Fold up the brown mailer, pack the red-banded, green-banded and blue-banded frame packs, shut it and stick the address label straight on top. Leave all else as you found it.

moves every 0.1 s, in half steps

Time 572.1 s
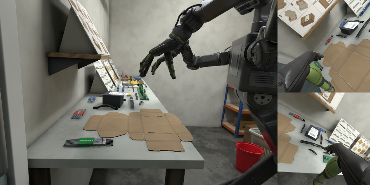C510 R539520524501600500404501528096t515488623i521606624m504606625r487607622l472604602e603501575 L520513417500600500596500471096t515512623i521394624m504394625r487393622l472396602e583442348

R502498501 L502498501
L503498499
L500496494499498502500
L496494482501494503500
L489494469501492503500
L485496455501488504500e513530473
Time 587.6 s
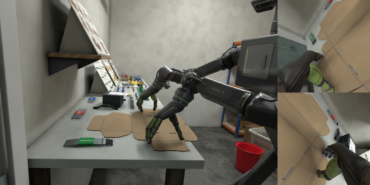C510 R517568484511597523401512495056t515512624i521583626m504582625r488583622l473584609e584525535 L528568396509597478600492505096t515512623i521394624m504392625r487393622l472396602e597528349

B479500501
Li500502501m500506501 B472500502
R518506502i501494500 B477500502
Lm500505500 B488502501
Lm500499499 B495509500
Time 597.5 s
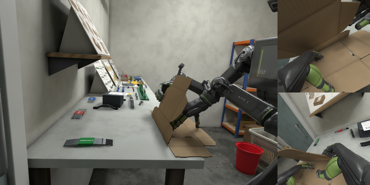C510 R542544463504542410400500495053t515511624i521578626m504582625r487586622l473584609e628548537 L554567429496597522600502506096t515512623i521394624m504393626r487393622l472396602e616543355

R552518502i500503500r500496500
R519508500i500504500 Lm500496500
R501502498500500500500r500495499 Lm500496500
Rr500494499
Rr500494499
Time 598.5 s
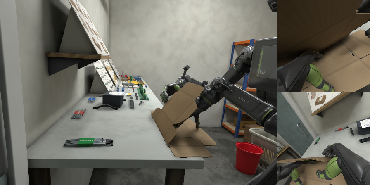C510 R547545463504542409400499495055t515511624i521582626m504582625r487584622l473584609e635549540 L554567429496597522600502507096t515512623i521394624m504392624r487393622l472396602e616543355

hold
Re499506489 L501528498
Rr501493499e504524463 Lm499498502
Re507538441 Lm499499502
Re506540430
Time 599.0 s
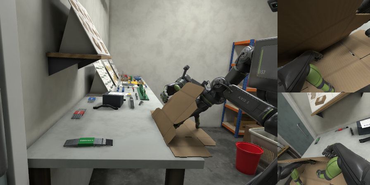C510 R547545463504542409400499495055t515511624i521582626m504582625r488582622l473584609e636553533 L554567429496597522600503507096t515512623i521394624m504393625r487393622l472396602e616543355

Rr500494499e504536425 L501528498
R496504499e500532422
Re497526421
Re495522418
Re493516420
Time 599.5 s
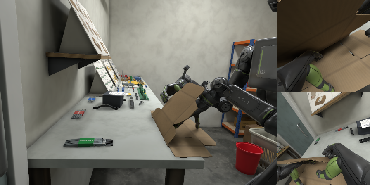C510 R547545463504542409400499495055t515511624i521582626m504582625r488581621l473584609e636561513 L554567429496597522600503507096t515512623i521394624m504393625r487393622l472396602e616543355

Rr499496500e493508445 Lm499499502
hold
hold
hold
Rr499497500
R491500508 Lt500485502i500513502m499508501r500508500l500506503
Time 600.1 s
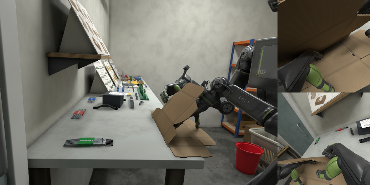C510 R547545463504542409400499495055t515511624i521582626m504582625r487581621l473584609e635562506 L554567429496597522600503507096t515512623i521394624m504393625r487394622l472396602e616543355

R473490531e475484544 Lt500482501i500516501m499512500r500512500l500509505
R459482560e465476562 Lt500484501i500514500m499512500r500512500
R470486583 Lt500487500i500510500m499514501r500513500l501506503
R495494585501500504500r500502500 Lt499486500i500513500m499515501r500515501l501509503
R521500558506502515500r501503500 Lt499486500i500512500m499515501r500515501l500511502
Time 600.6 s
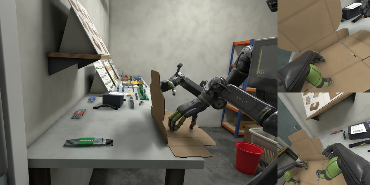C510 R542543481503543410400497495056t515511624i521582626m504582625r487580621l473584609e631558518 L552567429497597522600502506064t515489624i521419625m505400624r488404620l473411609e615543355

R539504528509504524500r501503500 L515522501t499487500i500512500m499515502r500515501l500513501
R551506504511504531500 L515508501t500489500i500511500m499515501
R557508494512504533500r500501500 L513492500t500491500i500505500m499514501r499513501l500509499
R561510488512504533500 L511478499t500499500i500504500m499513501r499512500l500509500
R559510486512502533500 L504468499t500499500m500512501r500512500l500504500
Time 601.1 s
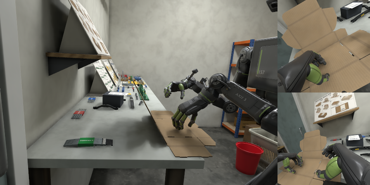C510 R555546482486551415405469497055t515511624i521582626m504582625r488582621l473584609e649563516 L554564429501597522600497506037t515477624i521431625m504417625r487423621l473428609e614542355

R558514479511502535500e589506487 L502476501t500498500m500512500r500511500l500504500
R555520468511504535500e594496502 Lm500512500r500505500l500502500
R553526454510504533500e594490504 Lt501492498i500505499m500502499r500503500
R550532443509504530500e589486500 Lt500499500i500501500m501500500
R549538430507506530500e580482501 Lt500495499i500503499m500503499
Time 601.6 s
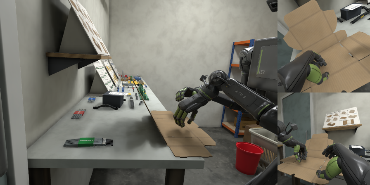C510 R569553471466552422419441496055t515511624i521582626m504582625r488582621l473584609e674562515 L554562429502597523600496506025t515472624i521435625m504427625r487432621l473430609e613541356

R545542420505506529500e569482495 Lt501486496i500507498m500507499
R545546416506506527500e554486484 Lt500502500i500498500m500504500
R538552418506506525500e540494469
R515562435505504516500e516504459 Lm500500501
R498558455503502509500e495508458
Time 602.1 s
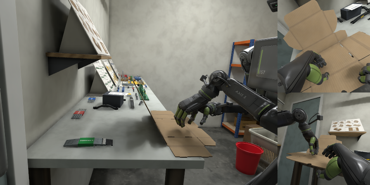C510 R576567451452547426432427497055t515511624i521582626m504582625r488582621l473584609e686560508 L554562429502597523600496506025t515473624i521433625m504432625r488432621l473430609e613541356

R495534477e493506477
L496500499
L483502501
L468502500
L464504501501500498500
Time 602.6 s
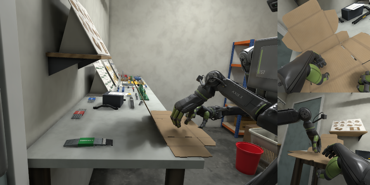C510 R575570449451547426433426497055t515511624i521582626m504582625r488582621l473584609e685560505 L549563429502597523600496506025t515473624i521433625m504433625r488432621l473430609e612540357

L465504499
L468506500
L475510500
L485514499
L496518499
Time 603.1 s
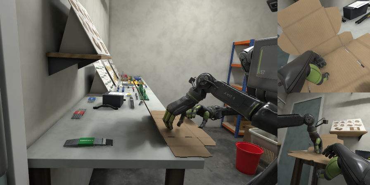C510 R575570449451547426433426496055t515511624i521582626m504582625r488582621l473584609e685560505 L542566429503597523600495506025t515473624i521433625m504433625r488432621l473430609e609539359

L500520500
L502524501
L504532499r500498501
L506538500m500497502
Lm499495503r500496503
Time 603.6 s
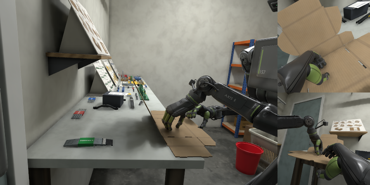C510 R576570449451547426433425496055t515511624i521582626m504582625r488582621l473584609e685560505 L541567429500597523600499506023t515473624i521433625m505437623r488436619l473430609e610540359

hold
Lm499493504r499494503
Lm499492504r499493504
Lm499491505
L509536499m499490505r499492504
R494502500 Lm499489505r499491504
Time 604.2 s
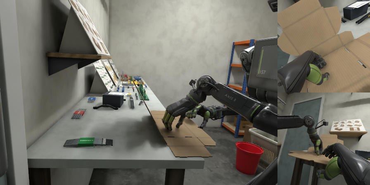C510 R576570449451547426433425496055t515511624i521582626m504582625r488582621l473584609e685560505 L541567429499598522600500506023t515473624i521433625m504436623r488435620l473430609e610540359

R492502499 Lm499489505r499490505
Lm499488506r499490505
Lr499489505
Lm499488505
Lm499487505r499488504
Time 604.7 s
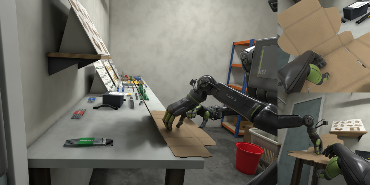C510 R576570449451547426433425496055t515511624i521582626m504582625r488582621l473584609e685561505 L542567429499598522600500506024t515473624i521433625m504435624r487434621l473430609e610540359

R485502499 Lm499487505
R464500501500496500500e462510525 Lm499486505r499487504
R449496500501494498500e441512537 Lm499486505e508504494
R448492499501496496500e439508543 Lm499486505
R456488498501496492500e441498558 Lm499485505r499486504
